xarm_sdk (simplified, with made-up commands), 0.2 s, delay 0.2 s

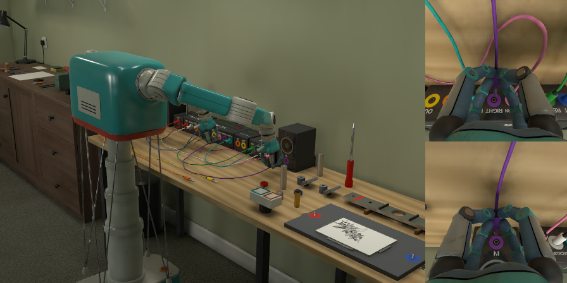R 500 -416 794, 24 1 -97, 66 73 17, 12, tips 0 -11 122, 11 0 122, 0 15 123, -14 0 123. L 494 1 797, 25 1 -97, -69 70 -17, 10, tips 0 8 121, 9 0 122, 0 -15 124, -14 0 124. Base. Camera -1074 -1942 1611, 60 74 -31, 78 -63 0
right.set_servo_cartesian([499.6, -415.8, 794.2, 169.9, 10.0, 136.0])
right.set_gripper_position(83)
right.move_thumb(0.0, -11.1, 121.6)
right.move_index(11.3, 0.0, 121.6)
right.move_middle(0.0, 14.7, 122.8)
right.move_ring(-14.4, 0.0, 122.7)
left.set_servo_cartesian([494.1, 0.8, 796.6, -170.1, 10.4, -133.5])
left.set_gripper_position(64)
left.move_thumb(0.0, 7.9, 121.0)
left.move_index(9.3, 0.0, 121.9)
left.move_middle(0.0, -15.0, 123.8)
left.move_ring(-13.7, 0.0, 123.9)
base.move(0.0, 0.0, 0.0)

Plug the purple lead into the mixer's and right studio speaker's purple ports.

right.set_servo_cartesian([510.3, -414.1, 797.7, 171.3, 8.8, 135.5])
right.set_gripper_position(0)
right.move_thumb(0.0, -2.7, 117.1)
right.move_index(-1.0, 0.0, 114.3)
right.move_middle(0.0, -1.3, 114.1)
right.move_ring(0.7, 0.0, 114.2)
left.set_servo_cartesian([505.4, -0.9, 799.7, -172.8, 8.0, -133.4])
left.set_gripper_position(0)
left.move_thumb(0.0, 0.8, 116.9)
left.move_index(-3.9, 0.0, 113.8)
left.move_middle(0.0, 3.0, 113.8)
left.move_ring(5.4, 0.0, 112.9)
base.move(0.1, 0.0, 0.0)
